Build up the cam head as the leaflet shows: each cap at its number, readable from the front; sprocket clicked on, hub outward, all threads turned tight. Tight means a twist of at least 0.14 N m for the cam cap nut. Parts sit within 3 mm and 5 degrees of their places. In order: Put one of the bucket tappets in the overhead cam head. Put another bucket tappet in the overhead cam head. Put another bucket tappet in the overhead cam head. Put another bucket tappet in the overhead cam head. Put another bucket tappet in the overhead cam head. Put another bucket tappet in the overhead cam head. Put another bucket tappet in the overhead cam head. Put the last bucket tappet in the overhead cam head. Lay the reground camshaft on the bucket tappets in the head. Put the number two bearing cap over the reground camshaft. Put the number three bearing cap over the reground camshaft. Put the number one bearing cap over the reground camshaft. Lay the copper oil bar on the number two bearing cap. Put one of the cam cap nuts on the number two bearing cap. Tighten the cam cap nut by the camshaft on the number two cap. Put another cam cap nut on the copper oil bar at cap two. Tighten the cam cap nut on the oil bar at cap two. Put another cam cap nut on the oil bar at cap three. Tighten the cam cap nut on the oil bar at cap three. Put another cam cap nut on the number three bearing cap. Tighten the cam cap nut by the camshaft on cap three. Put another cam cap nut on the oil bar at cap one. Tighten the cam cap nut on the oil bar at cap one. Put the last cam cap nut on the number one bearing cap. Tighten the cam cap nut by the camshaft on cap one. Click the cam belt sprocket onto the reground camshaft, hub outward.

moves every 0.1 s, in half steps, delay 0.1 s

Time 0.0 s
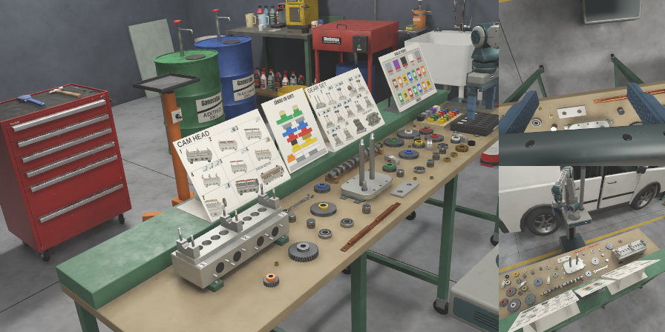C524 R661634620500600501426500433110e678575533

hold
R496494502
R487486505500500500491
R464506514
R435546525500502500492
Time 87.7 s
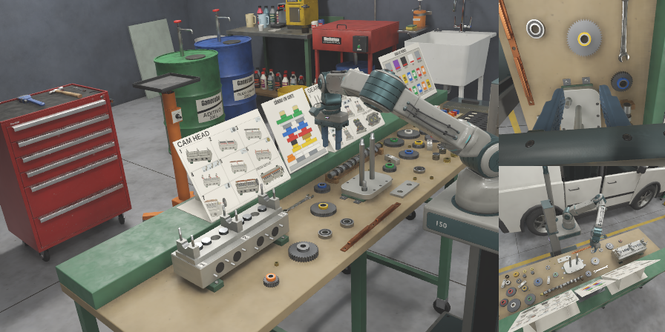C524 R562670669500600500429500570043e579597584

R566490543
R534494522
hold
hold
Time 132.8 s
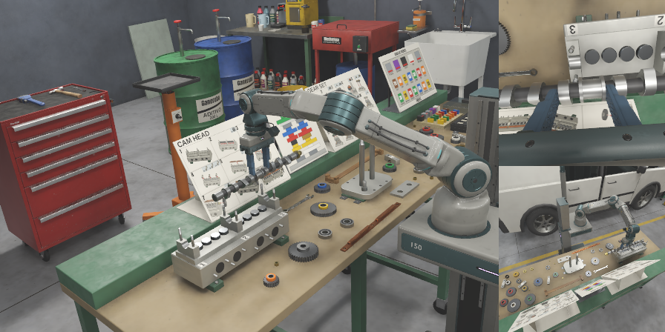C524 R488670623500600500430500429058e547605558

R433490410e491518473
R433488412e490520479
R437488417e488524485
R447490430e491518491
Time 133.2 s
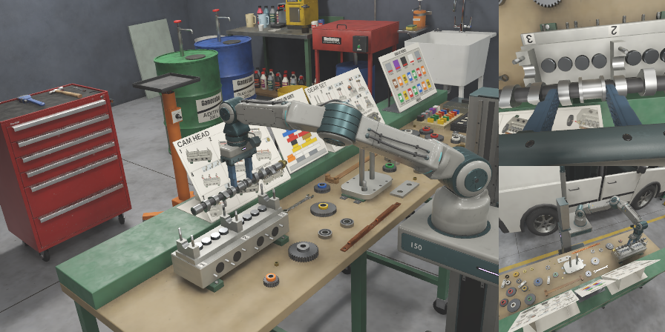C524 R473670605500600500430500429058e545610553

R461490448e492516497
R481488474e496506502
Re500500504
hold
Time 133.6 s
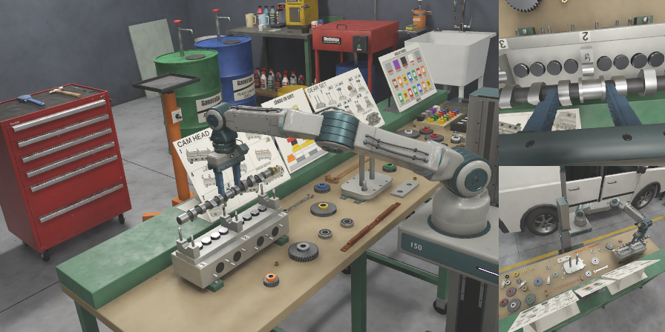C524 R468671597500600500430500428058e543613552

R506486503500502500500
hold
R502488498
R502494498
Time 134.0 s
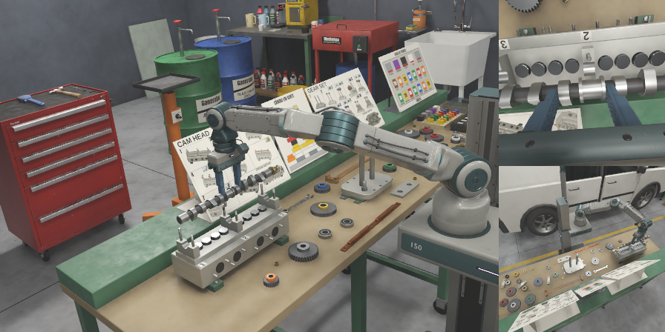C524 R468671598500600500429500429058e543613552

R504522498
R504552498
R504566498
R502556498
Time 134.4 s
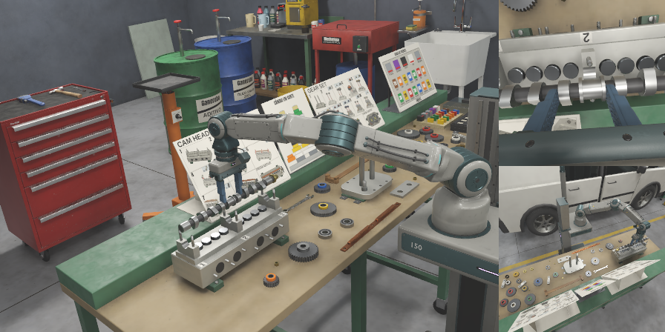C524 R468682598500600500430500429058e542616550

R504528498
hold
R504486500
hold
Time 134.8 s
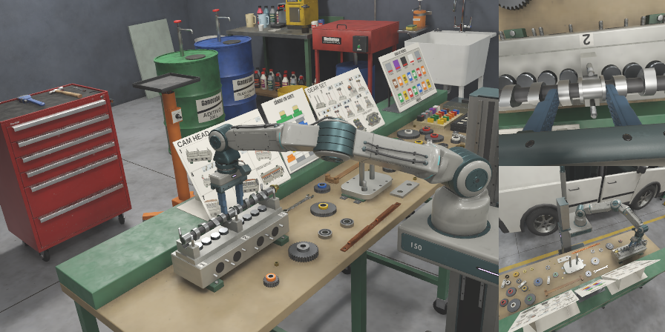C524 R468687597500600500430500429058e542618549

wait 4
R502486500
hold
hold
hold
R504490498
R504492498
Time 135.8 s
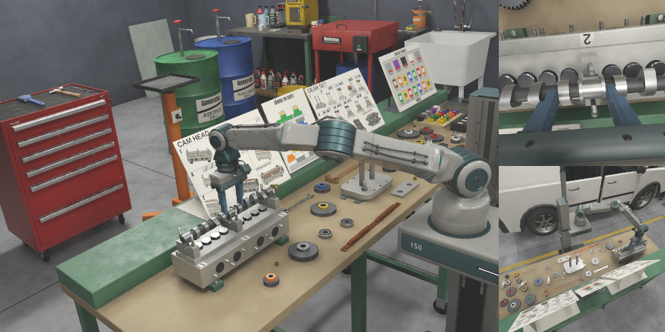C524 R468687598500600500430500429058e542618550

R502496498
R502500498
R502504498
R502504498
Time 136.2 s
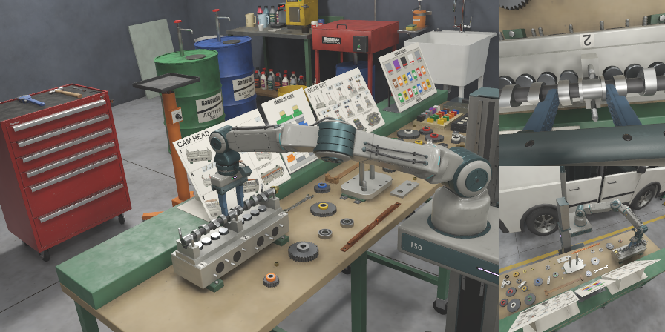C524 R469689597500600500430500429058e541619549

R502502500
R502500500
hold
R502494500
hold
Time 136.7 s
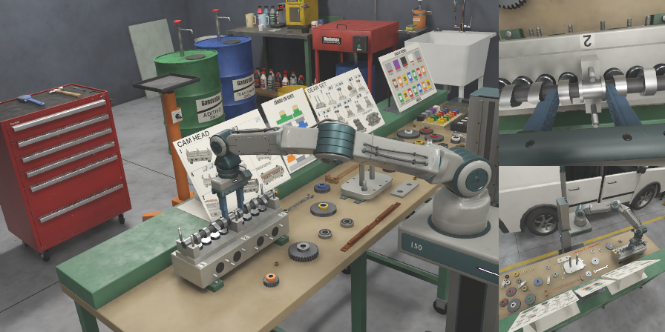C524 R468691597500600500430500429058e541619549

hold
R504500500500500500510
R504498500500500500504
hold
hold
